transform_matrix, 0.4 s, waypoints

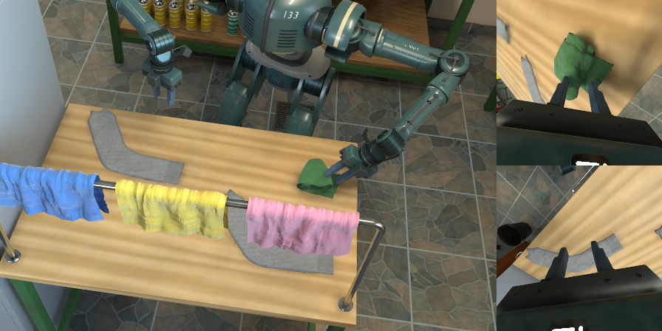R 447 -178 974, 0 0 -100, 17 99 0, 44. L 373 357 858, 24 -54 -81, -35 73 -59, 37. Base. Camera 1440 508 2210, -57 -23 -79, -45 89 7
right matrix: -0.986 0.166 0.001 0.447 0.166 0.986 0.002 -0.178 0.000 0.003 -1.000 0.974; gripper: 0.044
left matrix: -0.907 -0.346 0.240 0.373 -0.421 0.729 -0.540 0.357 0.011 -0.591 -0.807 0.858; gripper: 0.037
base: 0.000 0.000 0.000

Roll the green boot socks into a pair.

right matrix: -0.986 0.166 0.001 0.447 0.166 0.986 0.003 -0.178 0.000 0.003 -1.000 0.974
left matrix: -0.917 -0.365 0.158 0.372 -0.398 0.835 -0.381 0.356 0.008 -0.412 -0.911 0.885; gripper: 0.043
